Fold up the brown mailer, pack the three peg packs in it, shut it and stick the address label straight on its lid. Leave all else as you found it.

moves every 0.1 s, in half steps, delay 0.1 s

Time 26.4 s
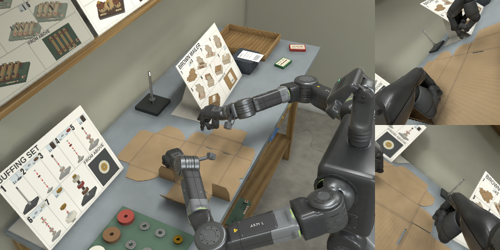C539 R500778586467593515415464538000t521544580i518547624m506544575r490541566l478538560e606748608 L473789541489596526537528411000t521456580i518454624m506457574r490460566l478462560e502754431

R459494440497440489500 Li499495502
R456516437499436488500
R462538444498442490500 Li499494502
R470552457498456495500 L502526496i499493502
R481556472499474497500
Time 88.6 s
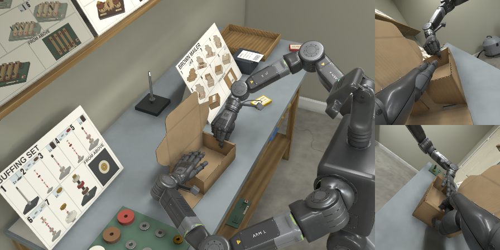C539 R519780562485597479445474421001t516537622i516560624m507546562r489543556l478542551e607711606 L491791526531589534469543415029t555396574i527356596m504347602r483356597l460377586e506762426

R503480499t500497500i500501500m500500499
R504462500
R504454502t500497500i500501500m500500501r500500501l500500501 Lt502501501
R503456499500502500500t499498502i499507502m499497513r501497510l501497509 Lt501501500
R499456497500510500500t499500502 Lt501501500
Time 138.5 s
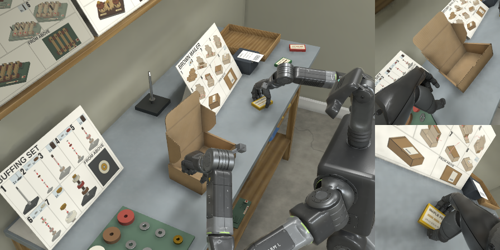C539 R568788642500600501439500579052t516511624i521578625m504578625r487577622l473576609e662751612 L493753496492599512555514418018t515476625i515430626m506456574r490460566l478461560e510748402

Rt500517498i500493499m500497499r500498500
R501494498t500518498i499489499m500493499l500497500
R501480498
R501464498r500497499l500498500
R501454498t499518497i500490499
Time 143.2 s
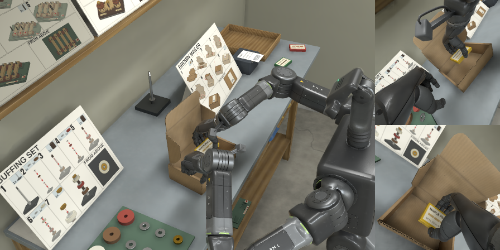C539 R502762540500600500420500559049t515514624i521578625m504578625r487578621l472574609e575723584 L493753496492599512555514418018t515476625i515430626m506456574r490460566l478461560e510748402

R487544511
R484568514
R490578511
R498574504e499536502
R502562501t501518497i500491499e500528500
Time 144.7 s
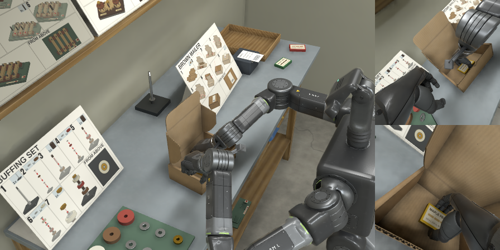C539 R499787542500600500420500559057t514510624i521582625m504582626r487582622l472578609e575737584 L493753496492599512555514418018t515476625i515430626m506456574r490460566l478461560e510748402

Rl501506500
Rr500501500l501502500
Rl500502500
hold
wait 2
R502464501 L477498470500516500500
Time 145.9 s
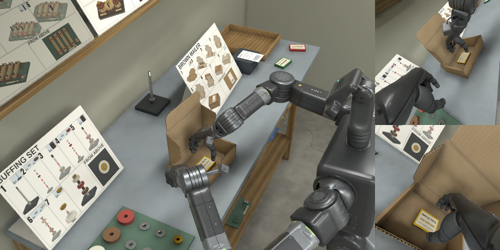C539 R499769541500600500420500559074t515502624i521591625m504591625r487592622l473592608e575728584 L481753481495599513533514407018t515476625i515430626m506456574r490460566l478461560e517745390

R551430472503498504500
R570434460504494509500e514454507 L504496502
R584432460506492510500e525426508
R586430468508492511500e537406508 L503496499500500500500e501500498
R590428475508492511500e539414507 L503498499e501496498
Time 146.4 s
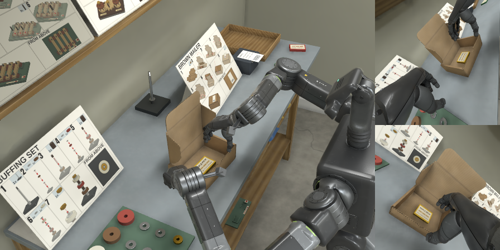C539 R515751533493600504417492556075t515502624i521592625m504591625r487592622l473591608e578715585 L480753480495599514532515406018t515476625i515430626m506456574r490460566l478461560e518745389

R583434480507492508500e538430504 Le501496498
R553456489e526454502
R522482498
hold
R500500500500498500500
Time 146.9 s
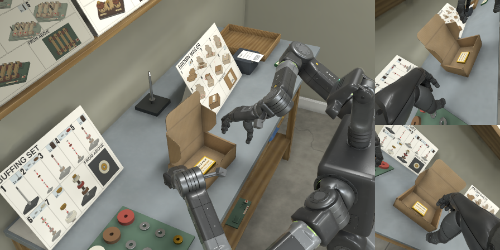C539 R528740530488599508416486552075t515502624i521592625m504591625r487592622l473591608e586700587 L480753480495599514532515406018t515476625i515430626m506456574r490460566l478461560e518744389

hold
R504498500500500500500
hold
hold
B501497502
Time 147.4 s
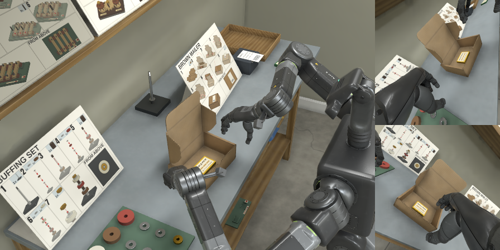C539 R528740530488599508415486551075t515502624i521592625m504591625r487592622l473591608e586700587 L480753480495599514532515406018t515476625i515430626m506456574r490460566l478461560e518744389

B504487509
B508474519
B512462528
B515452535
B517445540
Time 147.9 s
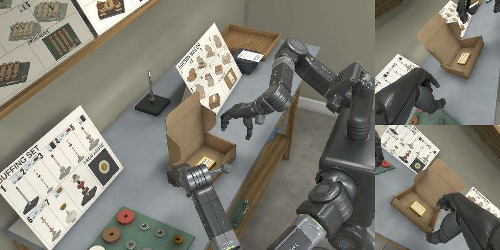C539 R528740536487599507412486546075t515502624i521592625m504591625r487592622l473591608e584700596 L484753484494599514538515409018t515476625i515430626m506456574r490460566l478461560e525744394

B518443542
B519444542
R499498497 B517449538
B514456532
B510468524
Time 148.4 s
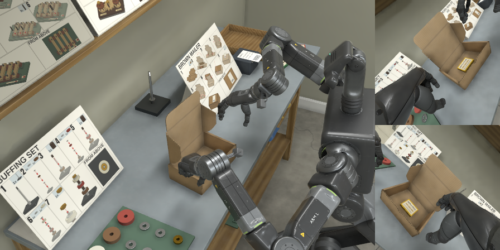C539 R527740553487599505406486532075t515502624i521592625m504591625r487592622l473591608e573700618 L492753494492599512551514415018t515476625i515430626m506456574r490460566l478461560e547744411

B506480515
hold
hold
hold
hold
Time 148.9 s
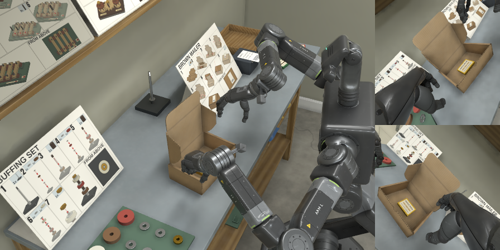C539 R527740556486599504405486528075t515502624i521592625m504591625r487592622l473591608e569700626 L493753496492599512555515417018t515476625i515430626m506456574r490460566l478461560e553744417

hold
hold
hold
hold
R515510540
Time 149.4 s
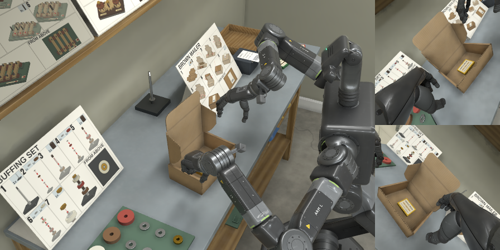C539 R527740557487599504405486529075t515502624i521592625m504591625r487592622l473591608e569700626 L493753497492599512554514417018t515476625i515430626m506456574r490460566l478461560e553744417

R528522585
R534528608 L503496506
R535528606e566532593
R536528600e573534585
R535526597e584534582
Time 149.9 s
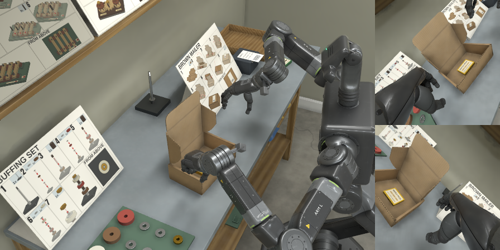C539 R533747579486599504405486529075t515502624i521592625m504591625r487592622l473591608e580706644 L493753497492599512554514417018t515476625i515430626m506456574r490460566l478461560e553744418

R537524598
R540522600
R543520599
R546518598
R547516599
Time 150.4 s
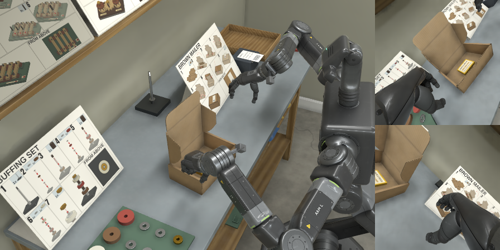C539 R543753604486599504405486528075t515502624i521592625m504591625r487592622l473591608e606717664 L493753497492599512554515417018t515476625i515430626m506456574r490460566l478461560e553744417

R548512597
R552512595
R552510595
R554508596
R554508596
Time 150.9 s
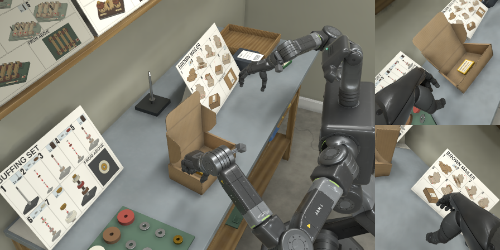C539 R556757630486599504405486528075t515502624i521592625m504591625r487592622l473591608e643728671 L493753497492599512554515417018t515476625i515430626m506456574r490460566l478461560e553744417

R555508594500504500500
R555506594499506497500e596526467
R553506593499510497500e577528466
R552504595497512496500e565524466
R555504594498514495500e555516468
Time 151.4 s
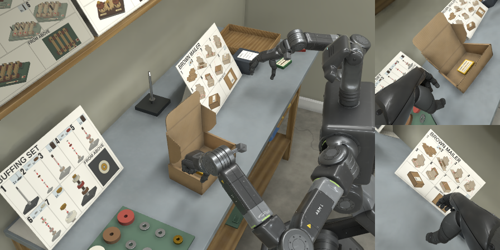C539 R571759655488599504407487534075t515502624i521592625m504591625r487592622l473591608e671736662 L494753497492599512554515417018t515476625i515430626m506456574r490460566l478461560e553744417

R556504592498514495500e547512470
R554504591498514495500e538510475
R554504591499514497500e530510477
R556506592499514497500e521510482
R555506594498514495500
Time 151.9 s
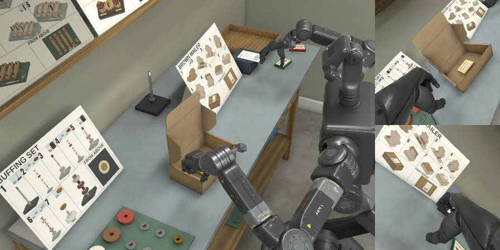C539 R585760679492600503411491545075t515502624i521592625m504591625r487592622l473591608e683739655 L494753497492599512554515417018t515476625i515430626m506456574r490460566l478461560e553744417

R553506593498514495500
R554508591498514495500
R553508593500514496500e504502497
R553510593500514496500e496504503
R549514591497514496500e488498510
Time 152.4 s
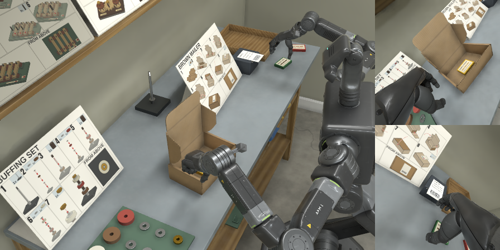C539 R600763704496600502417496556075t515502624i521592625m504591625r487592622l473591608e686740653 L494753497492599512554515417018t515476625i515430626m506456574r490460566l478461560e553744417

R546520589498514495500e485498512
R532530573500512496500e485498512
R515536553501510498500
R502538530501508498500
R494534512501506498500
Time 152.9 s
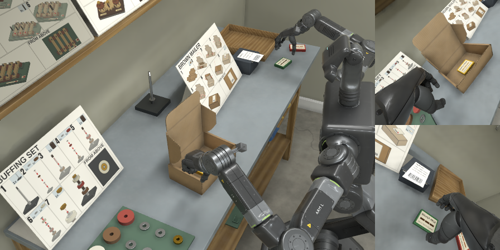C539 R609770724499600500424499565075t515502624i521592625m504591625r487592622l473591608e682739655 L494752497492599512554515417018t515476625i515430626m506456574r490460566l478461560e553744417

R492518503501504498500
hold
R499498497
hold
R499500497
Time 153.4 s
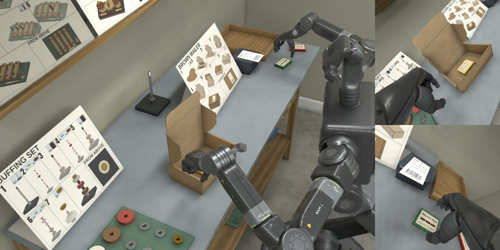C539 R609774725500600500425500566075t515502624i521592625m504591625r487592622l473591608e682739656 L494753497492599512554514417018t515476625i515430626m506456574r490460566l478461560e553744417

R499516497
R502536496
R502546496
R501546498
R500538500
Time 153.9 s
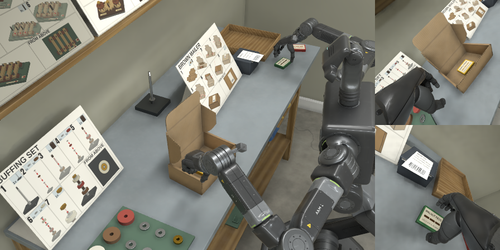C539 R609782724500600500425500566075t515502624i521592625m504591625r487592622l473591608e683739655 L494753497492599512554515417018t515476625i515430626m506456574r490460566l478461560e553744417

R500530500t500503500i500497500m500497500r500498500l500497501
R499520497t500509500i500492500m500492500r500492500l500491501
R499512497t500512500i500488500m500488500r500489500l499488500
Rt500512500i500488500m500488500r500489500
Rt500511500i500488500m500488500r500488500l500491499
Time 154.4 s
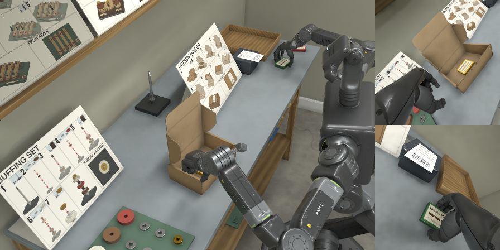C539 R609789724500600500425500566055t515511624i521582625m504582626r487583622l473580609e683739655 L494753497492599512554515417018t515476625i515430626m506456574r490460566l478461560e553744417

Rt500499500i500499500m500499500r500494500l500498500
R498498499t500507499i500499499r501499500
Rt501516498i500497499m500500499r501499499
Rt501519497i500494499m500497498
Rt500516498i500492499m500495498
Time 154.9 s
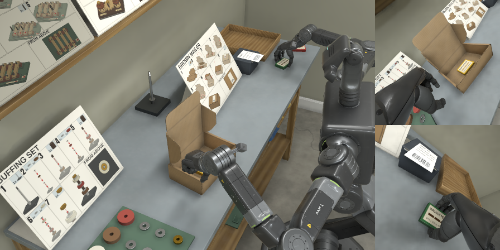C539 R609789724500600500425500566051t516514624i521579625m504580626r488579622l472577609e683739655 L494753497492599512554515417018t515476625i515430626m506456574r490460566l478461560e553744417

R498494499t500517498i500489499m500492499r500498500l500498500
R498480499t499517498
R498464499m500493499l500498500
R499454497t500518497e496506503
R499456497e496504503
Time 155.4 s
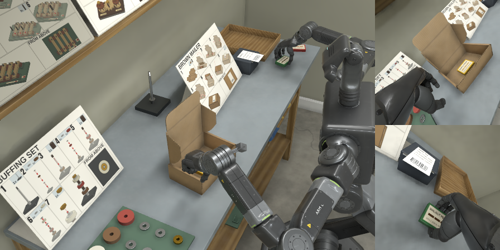C539 R609784724500600500425500566049t515513624i521578625m504578625r487578622l472575609e683739655 L494753497492599512554514417018t515476625i515430626m506456574r490460566l478461560e553744417

R498472499
hold
R500498500
hold
hold
hold
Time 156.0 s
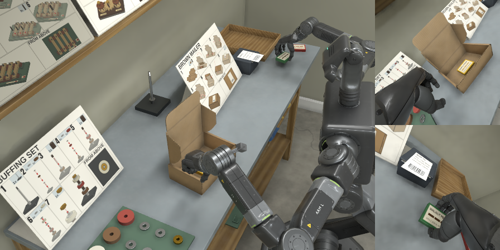C539 R609779724500600500425500566049t515514624i521578625m504578625r487578622l472574609e683739655 L494753497492599512554514417018t515476625i515430626m506456574r490460566l478461560e553744417

R496498498
hold
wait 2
R500456487500498500500
R498418470
R482420443500498500500
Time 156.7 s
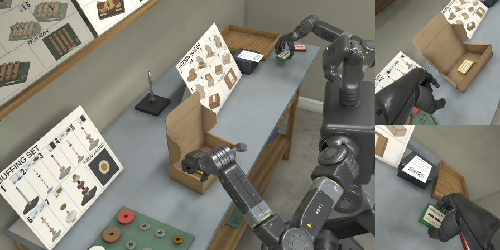C539 R609774723499600500425499566049t515514624i521578625m504578625r487578622l472574609e683739655 L494753497492599512554514417018t515476625i515430626m506456574r490460566l478461560e553744417

R462446422e504500497
R448466410498496499500e504504497
R445478406e500500500
R444484408500496500500e493496505
R443486407e486498510
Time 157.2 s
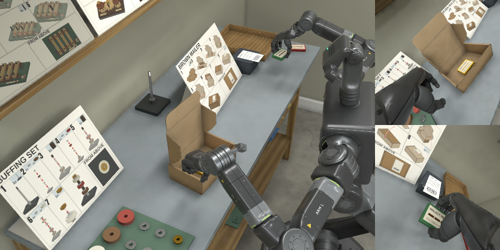C539 R598763701500600500423500564049t515514624i521578625m504578625r487578622l472574609e684738654 L494753497492599512554514417018t515476625i515430626m506456574r490460566l478461560e553744417

R441488406
R443490407498498499500
R443490407498496499500
R441492406
R442494409498496499500
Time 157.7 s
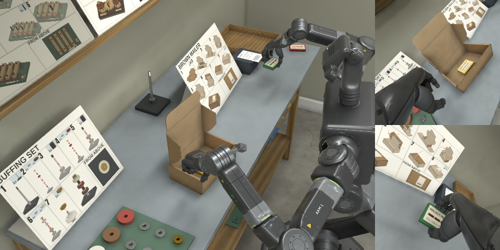C539 R583760677500600501422500562049t515514624i521578625m504578625r487578622l472574609e679736658 L494753497492599512554515417018t515476625i515430626m506456574r490460566l478461560e553744417

R442494409
R444494408500496500500
R445494406
R444494405
R445494406498498499500
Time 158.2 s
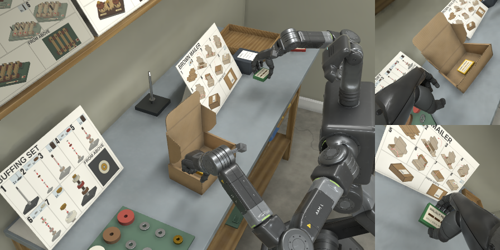C539 R568759652500600501420500561049t515514624i521578625m504578625r487578622l472574609e661732667 L494753497492599512554514417018t515476625i515430626m506456574r490460566l478461560e553744417

R446494404e387476518 Le501500498
R449494403
R452492403
R452494403
R453496403
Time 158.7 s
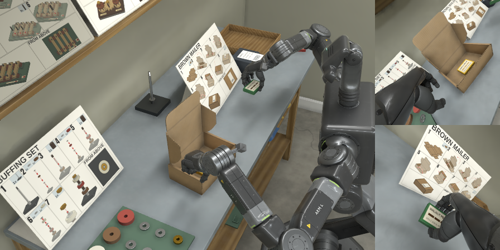C539 R555758626500600500420500560049t515514624i521578625m504578625r487578622l472574609e629725671 L493753497492599512554514417018t515476625i515430626m506456574r490460566l478461560e553744417

R457496401
R461496398499498502500e383460452
R464496400e398434440 Le500500500
R470494398e412416427
R473494396e416420415
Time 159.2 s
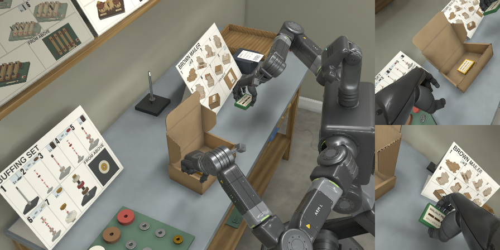C539 R543757600500600500420500559049t515514624i521578625m504578625r487578622l472574609e597715660 L493753497492599512554514417018t515476625i515430626m506456574r490460566l478461560e553744417

R478496396e424434413
R480498395e428444404
R481498398e432464401
R477500398e434484402
R467502399t499518497m501494499e438496402
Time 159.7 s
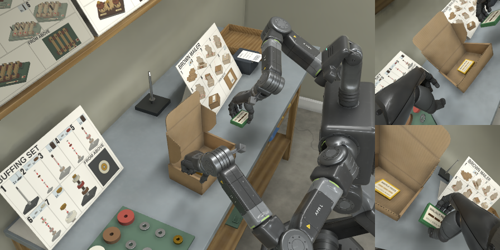C539 R537757572500600500420500559049t515514624i521578625m504578625r487578622l472574609e577699636 L493753496492599512554514417018t515476625i515430626m506456574r490460566l478461560e553744417

R456504407e448500405
R442506418e456508412
R430508427e462514417
R415508438e465526425
R409510450e468534431
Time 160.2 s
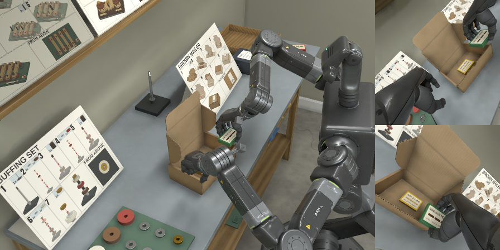C539 R521759549500600500420500559049t514514624i522578625m505578626r487579622l472574609e563699612 L493753496492599512554514417018t515476625i515430626m506456574r490460566l478461560e553744417

R407512458e472538433
R410510464e473550439 Le499502502
R443506479e480544460
Rt501518498i499491499e492520485
hold
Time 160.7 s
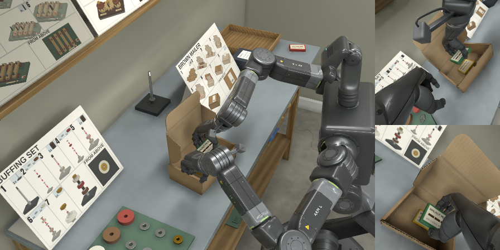C539 R501762539501600500420501559049t514514624i522578625m505578626r487579622l472574609e556710596 L493753496492599512554514417018t515476625i515430626m506456574r490460566l478461560e552745418

hold
R501496503
hold
R495520504
R486560513e487548502
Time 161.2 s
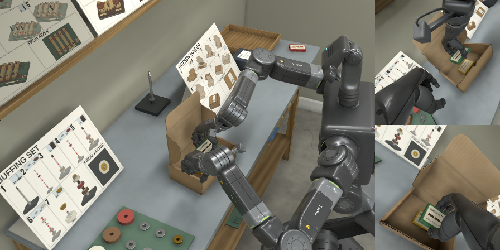C539 R501762539500600500419500559049t515514624i521578625m505578626r487579622l472574609e556710596 L493753496492599512554515417018t515476625i515430626m506456574r490460566l478461560e553744418

R485582517e485572508
R492580511e487576504
R500564504e491564500
R504548500
R504528500t501509499i500495499m500497499r500499500
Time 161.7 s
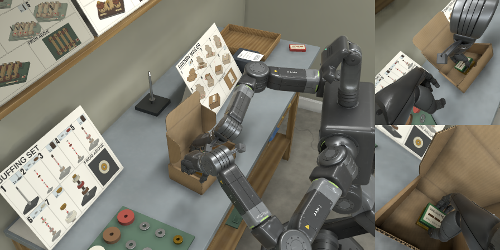C539 R498781541500600500419500559049t515514624i521578625m505578626r487579622l472574609e553726598 L493753497492599512554514417018t515476625i515430626m506456574r490460566l478461560e552745418

R502512501t500501500i500499500m500499500r500499500
Rt500499500i500501500m500501500r500501500l500501500
Rt500499500i500502500m500502500r500502500l500502500
Rt500499500i500503500m500503500r500503500l500503500
Rt500498500i500503500m500503500r500504500l500504500
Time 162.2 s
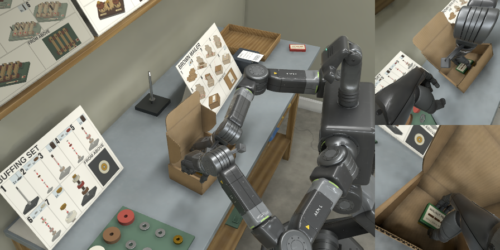C539 R498784541500600500419500559054t515511625i521580625m505580626r487580622l472576609e553728598 L493753496492599512554514417018t515476625i515430626m506456574r490460566l478461560e553745418

Rt500494500i500506500m500506500r500507500l500509500
Rt500496500l501509501
hold
Rl500504499
Rm499500500
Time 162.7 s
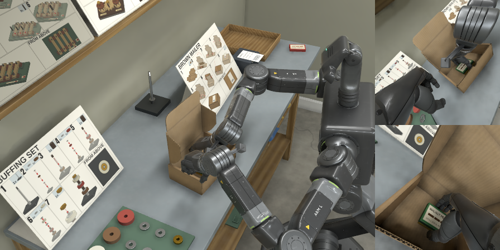C539 R498784541500600500419500559065t515507625i521586625m505587626r487587622l473587610e553728598 L493753496492599512554514417018t515476625i515430626m506456574r490460566l478461560e552745418

hold
Rl499504499
hold
hold
Rl500501500
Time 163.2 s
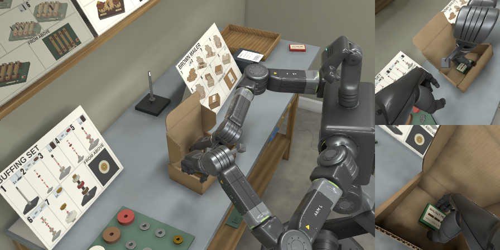C539 R498784541500600500419500559065t515507625i521587625m504587626r487587622l472589609e553728598 L493753497492599512554515417018t515476625i515430626m506456574r490460566l478461560e552745418

Rl500499500
R505496503
hold
R505498503
R504498502
hold
R502490501t500497500i500503500m500503500r500503500l501501500
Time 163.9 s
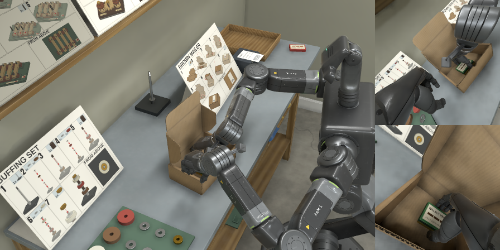C539 R499784542500600500419500559065t515507625i521587625m504587626r487587622l472589609e553728599 L493753497492599512554515417018t515476625i515430626m506456574r490460566l478461560e552745418

R502454501t500495500i500505500m500505500r500505500l501503499
R504412500l500504499
R515392492
R531400489e510430489
R560434506e515432515
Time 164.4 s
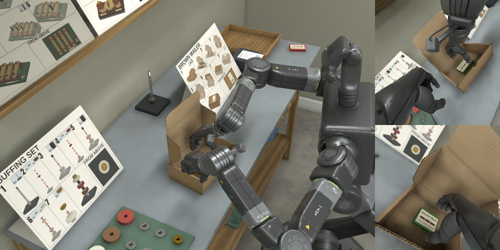C539 R500767540500600500419500559074t515502625i521591625m504591626r487592622l473592608e554721599 L493753497492599512554515417018t515476625i515430626m506456574r490460566l478461560e553745418

R587464532e522438545
R599484547e532434560
R602484555e537434558
R596486563e544440563
R585488574e549450571
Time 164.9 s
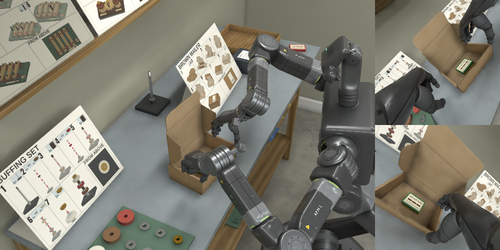C539 R523759550499600500419499559075t515502625i521591625m504591626r487592622l472593608e561703610 L493753497492599512554514417018t515476625i515430626m506456574r490460566l478461560e552745418

R569490588e552468581
R555494598
R539496606
R530496611
R526498610501502498500
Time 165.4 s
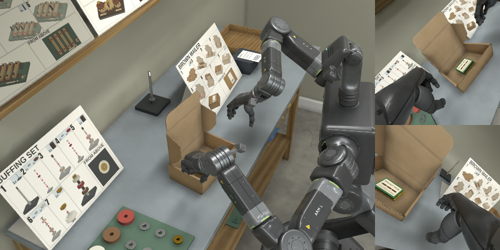C539 R538757574499600499419500559075t515502625i521591625m504591626r487592622l472593608e575697633 L493753497492599512554515417018t515476625i515430626m506456574r490460566l478461560e553745418

R526498610e584520589
R529500608e593524585
R534500608e602530578
R539500606
R543502604
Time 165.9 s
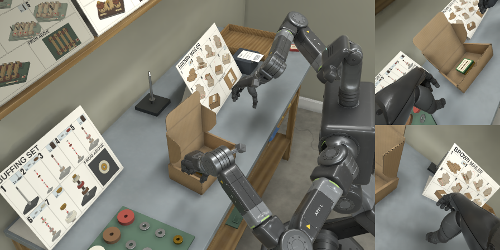C539 R545757603500600500420500560075t515502625i521591625m504591626r487592622l472593608e599704657 L493753497492599512554515417018t515476625i515430626m506456574r490460566l478461560e553744417

R547502604
R550502603
R552500599
R553500598
R555502598
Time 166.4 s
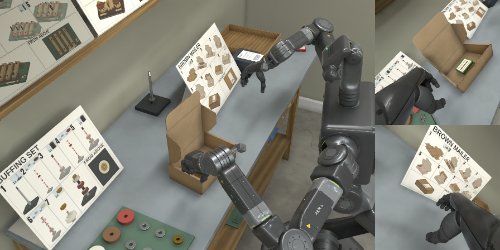C539 R557758630500600500420500560075t515502625i521591625m504591626r487592622l472593608e631718670 L493753497492599512554515417018t515476625i515430626m506456574r490460566l478461560e553744417

R555502598
R556502597501504498500
R556502595500510500500
R556502597502518501500
R556502595503524499500e559542474
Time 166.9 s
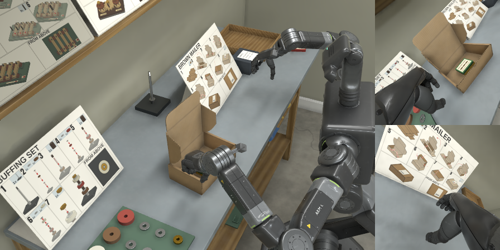C539 R572759656500600499423500564075t515502625i521591625m504591626r487592622l472593608e660733667 L494753497492599512554515417018t515476625i515430626m506456574r490460566l478461560e553744417

R558502596501526498500
R556502595500526500500
R558502596500526500500
R559502594501526498500e528522481
R559502594503526499500
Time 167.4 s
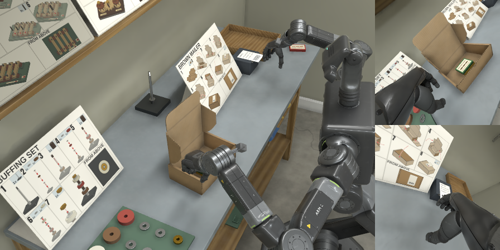C539 R587759681500600499440500580075t515502625i521591625m504591626r487592622l472593608e674742661 L494753497492599512554515417018t515476625i515430626m506456574r490460566l478461560e553745417

R558502591503524499500
R559504594500526500500
R559504594500526500500e508508493
R557504593503526499500
R557502593503526499500
